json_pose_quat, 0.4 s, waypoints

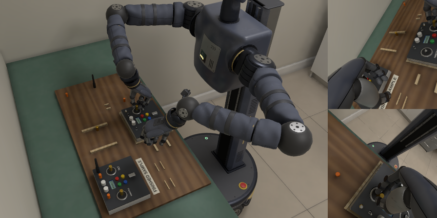R 424 -54 73, 31 2 -95, -95 -8 -31, 5, tips 15 37 124, 23 54 125, 6 59 125, -10 40 63, -21 39 56. L 456 214 138, 0 0 -100, -81 59 0, 23, tips 15 -28 125, 23 -66 126, 7 -66 125, -10 -40 66, -22 -39 60. Base. Camera 764 894 1018, -32 -64 -69, -90 44 1
{"right": {"position": [0.424, -0.054, 0.073], "rotation": [0.115, -0.725, 0.670, -0.108], "gripper": 0.005, "thumb": [0.015, 0.037, 0.124], "index": [0.023, 0.054, 0.125], "middle": [0.006, 0.059, 0.125], "ring": [-0.010, 0.040, 0.063], "little": [-0.021, 0.039, 0.056]}, "left": {"position": [0.456, 0.214, 0.138], "rotation": [0.003, -0.451, 0.893, 0.000], "gripper": 0.023, "thumb": [0.015, -0.028, 0.125], "index": [0.023, -0.066, 0.126], "middle": [0.007, -0.066, 0.125], "ring": [-0.010, -0.040, 0.066], "little": [-0.022, -0.039, 0.060]}, "base": [0.000, 0.000, 0.000]}

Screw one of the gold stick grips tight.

{"right": {"position": [0.425, -0.054, 0.073], "rotation": [0.056, -0.368, 0.917, -0.146], "gripper": 0.001, "thumb": [0.015, 0.045, 0.122], "index": [0.023, 0.052, 0.124], "middle": [0.006, 0.053, 0.123], "ring": [-0.010, 0.040, 0.058], "little": [-0.021, 0.039, 0.053]}, "left": {"position": [0.456, 0.214, 0.139], "middle": [0.007, -0.067, 0.125], "little": [-0.021, -0.039, 0.060]}}
